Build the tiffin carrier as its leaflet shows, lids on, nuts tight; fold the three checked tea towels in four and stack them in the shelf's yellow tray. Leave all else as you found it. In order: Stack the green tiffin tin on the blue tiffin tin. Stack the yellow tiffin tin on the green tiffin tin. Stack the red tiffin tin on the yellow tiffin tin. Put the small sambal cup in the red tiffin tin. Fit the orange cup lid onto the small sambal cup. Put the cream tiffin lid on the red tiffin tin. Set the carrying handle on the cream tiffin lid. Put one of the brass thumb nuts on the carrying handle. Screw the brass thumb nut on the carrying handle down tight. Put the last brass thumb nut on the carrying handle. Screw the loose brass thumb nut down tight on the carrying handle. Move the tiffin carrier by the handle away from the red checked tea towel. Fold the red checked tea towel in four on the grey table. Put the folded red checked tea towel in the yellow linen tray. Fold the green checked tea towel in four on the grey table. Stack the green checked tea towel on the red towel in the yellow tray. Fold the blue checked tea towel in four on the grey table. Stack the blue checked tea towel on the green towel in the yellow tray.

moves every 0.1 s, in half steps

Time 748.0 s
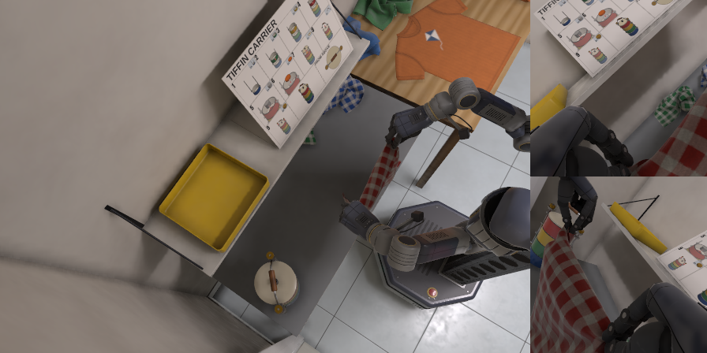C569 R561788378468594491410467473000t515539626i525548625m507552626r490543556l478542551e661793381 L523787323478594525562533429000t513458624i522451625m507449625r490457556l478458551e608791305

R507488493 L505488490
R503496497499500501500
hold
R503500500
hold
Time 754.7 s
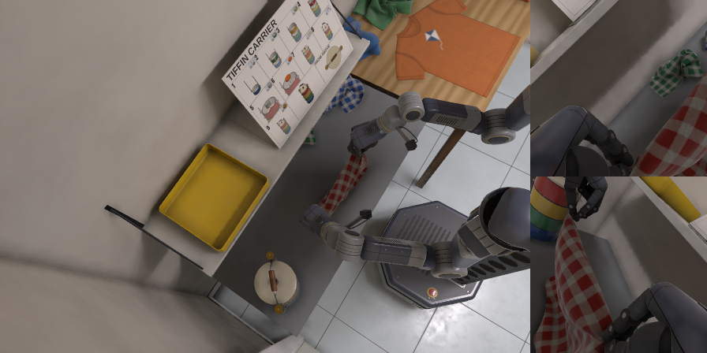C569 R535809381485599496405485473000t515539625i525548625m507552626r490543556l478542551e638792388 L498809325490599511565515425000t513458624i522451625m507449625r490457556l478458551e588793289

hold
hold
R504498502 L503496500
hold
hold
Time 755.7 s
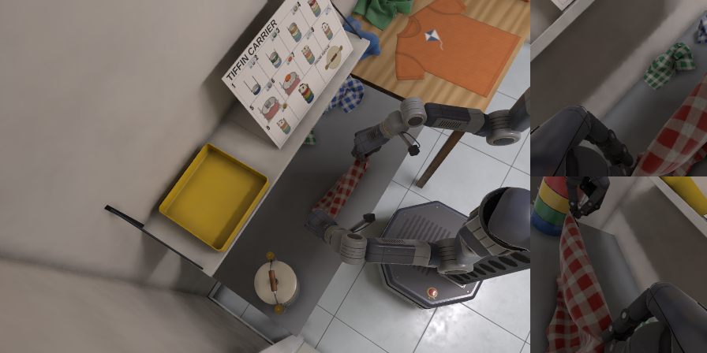C569 R540815378489599497405489473000t515539625i525548625m507552626r490543556l478542551e643792387 L502815322492599509565512425000t514458624i522451625m507449625r490457556l478458551e593793292

R531544480503500494500 L532542482495500494500
R531544480500500494500 L529542482495500494500
R531542480500500494500 L529542482494500497500
R531542480502500493500 L531542480494500497500
R531542480503500494500 L532542482496500496500
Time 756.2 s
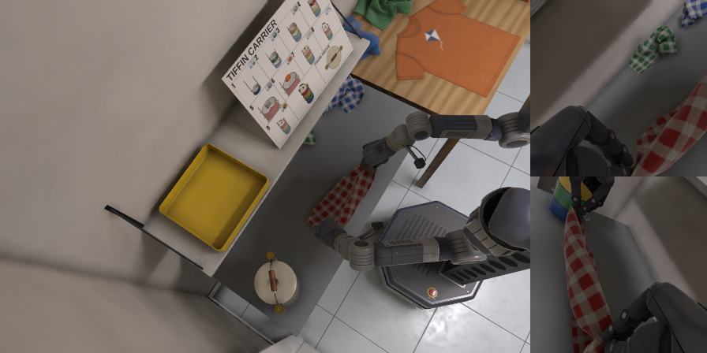C569 R547826373494600498404494472000t515539625i525548625m507552626r490543556l478542551e651793385 L509826317496600505566506425000t514458624i522451625m507449625r490457556l478458551e601793299

R531542480503500494500 L532542482496500496500
R531542480 L531540480494500497500
R531538480502500496500 L531538480494500497500
R532536479 L532536482
R532536479500500497500 L534536481499500499500
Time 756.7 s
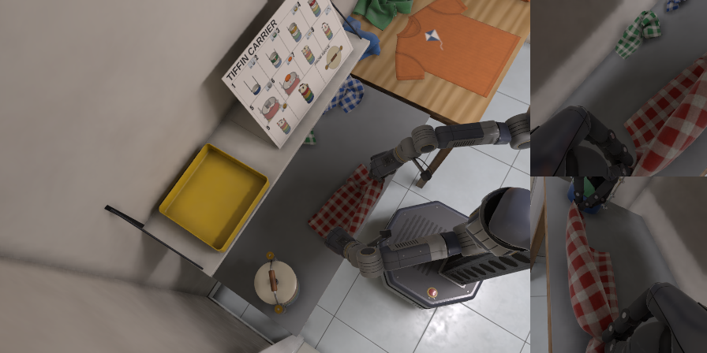C569 R556839367499600501404499472000t515540625i525548625m507552626r490543556l478542551e658793384 L518839311499600500566501425000t514458624i522451625m508449625r490457556l478458551e608791305

R534534481 L532534479e514494528
R534532481 L532532479
R534532481 L534530481
R532532479 L534530481
R534532478 L532532479
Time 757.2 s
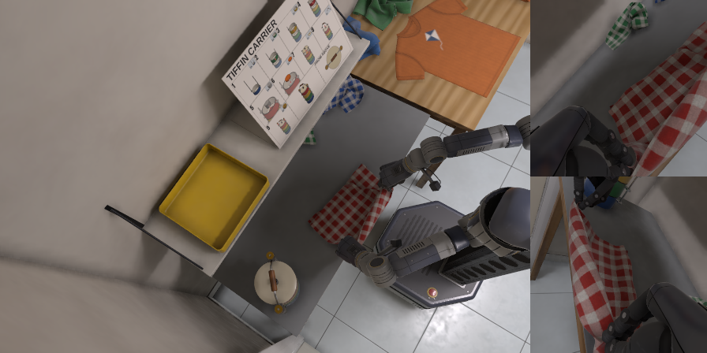C569 R565848361500600500404500472000t515540625i525548625m507552626r490543556l478542551e665792383 L527848306500600500566500425000t514458624i522451625m508449625r490457556l478458551e612790311

R534532478 L532532479
R532530479 L532530479
R534532481 L534530478
R532532479 L532530479
R531530480 L531530480
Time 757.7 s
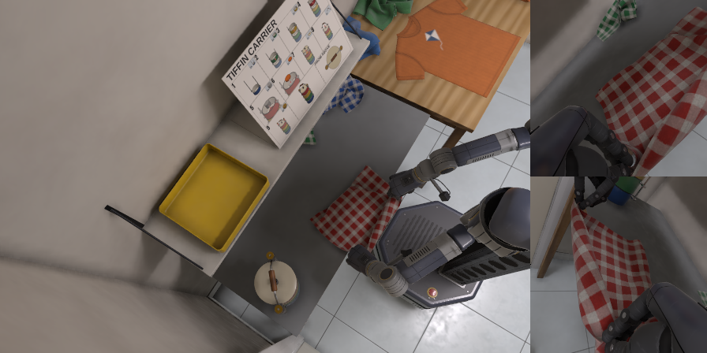C569 R573857356500600500404500472000t515540625i525548625m507552626r490543556l478542551e672791383 L535857300500600500566501425000t514458624i522451625m508449625r490457556l478458551e614788315

R528526483 L528526483
R522518486 L522520486
R513510494 L512510492
hold
hold
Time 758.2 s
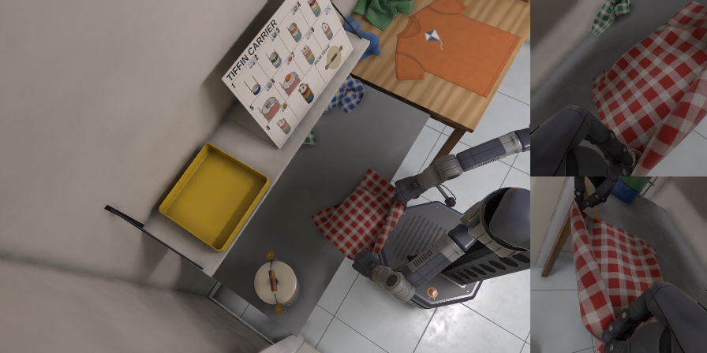C569 R578862353500600500404500472000t515540625i525548625m507552626r490543556l478542551e674790382 L540862297500600500566500425000t514458624i522451625m508449625r490457556l478458551e614788316

hold
hold
hold
R499500499 L500500500
hold
R500500500
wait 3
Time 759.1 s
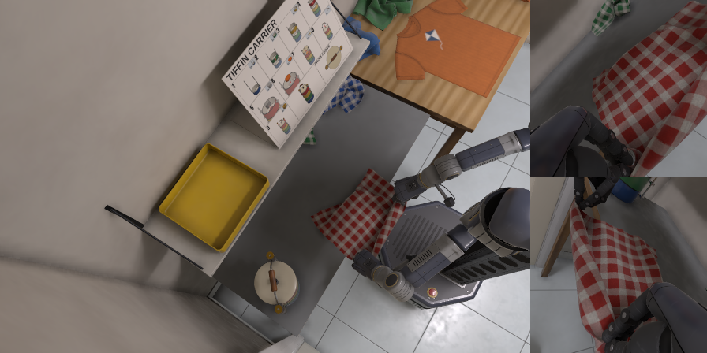C569 R577862353500600500404500472000t515540625i525548625m507552626r490543556l478542551e674790383 L539862297500600500566500425000t514458624i522451625m508449625r490457556l478458551e614788315

Lt503489495i500503498m498503497r500501502l500501501
Lt502505499i501489500m499490499r500502506l500501503
Lt501517501i502479502m499482500r500504507l501503506
Lt501520501i500481500m500482500r500502507l501502507
Lt500515501i500487500m500488501
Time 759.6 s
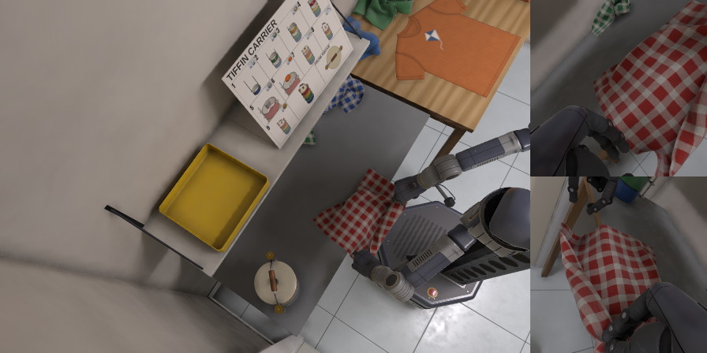C569 R577862353500600500404500472000t515540625i525548625m507552626r490543556l478542551e674790383 L539862297500600500566500425028t515474624i524432626m506431625r490460564l479461558e614788315

Lt500506500i500496499m500496500r500499503
Lr500500502
Ll500500501
hold
hold
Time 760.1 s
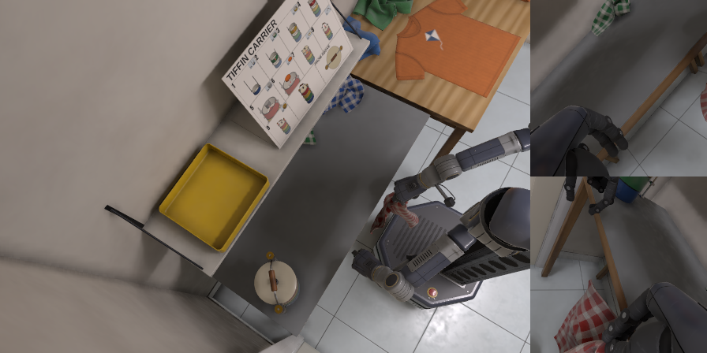C569 R577862353500600500404500472000t515540625i525548625m507552626r490543556l478542551e674790383 L539862297500600500566500425033t515477624i524429625m506429625r490460566l478461560e614788315

hold
hold
L499486499
L497472497
L496458498
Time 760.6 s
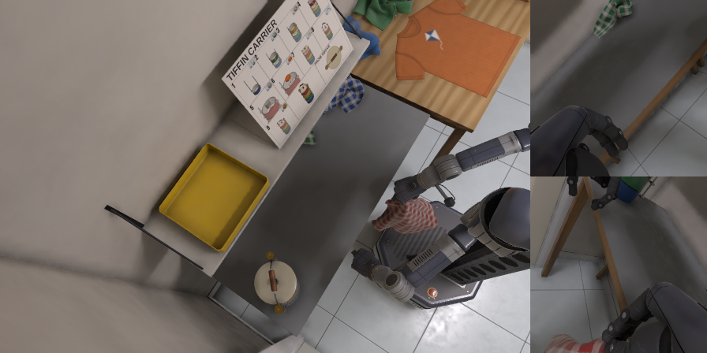C569 R577862353500600500404500472000t515540625i525548625m507552626r490543556l478542551e674790383 L539858296500600500566500425033t515477624i524429625m506429625r490460566l478461560e614788316

L490450501e498498504
L475454517500504500500
L460466536500508500500
L446486554500510500500
L441502564500510500500
